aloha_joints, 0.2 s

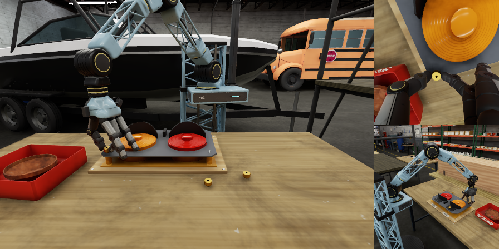R joints 46 44 9 88 -8 48 -95, 634 -482 70, 1 0 -100, 49 87 0, 20, tips 0 -23 175, 30 102 174, 0 20 177, -30 100 175. Torso joints 528. Base. Camera 1264 -262 341, -95 10 -31, 11 99 -1
[0.806, 0.768, 0.157, 1.542, -0.140, 0.836, -1.655, 0.13, 0.000, -0.023, 0.175, 0.030, 0.102, 0.174, 0.000, 0.020, 0.177, -0.030, 0.100, 0.175, 0.528, 0.000, 0.000, 0.000]

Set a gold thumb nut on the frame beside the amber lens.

[0.775, 0.766, 0.112, 1.542, -0.100, 0.831, -1.508, 0.03, 0.000, -0.015, 0.173, 0.030, 0.108, 0.170, 0.000, 0.007, 0.173, -0.030, 0.100, 0.175, 0.528, 0.000, 0.000, 0.000]
